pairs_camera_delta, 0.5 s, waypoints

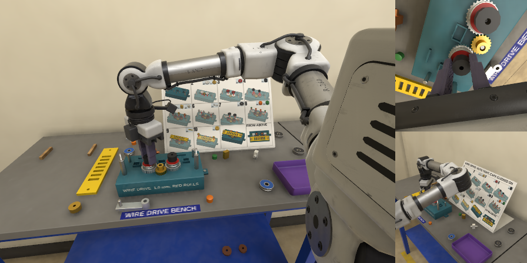R -139 74 548, 2 88 48, 71 32 -63, 26. Base. Camera 412, -1 -88 -47

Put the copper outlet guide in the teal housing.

position x=-2 y=+0 z=+0 rotation rx=+0.0 ry=+0.5 rz=+0.4 grip=+15 | base forward=+0 left=+0 turn_left=+0.0
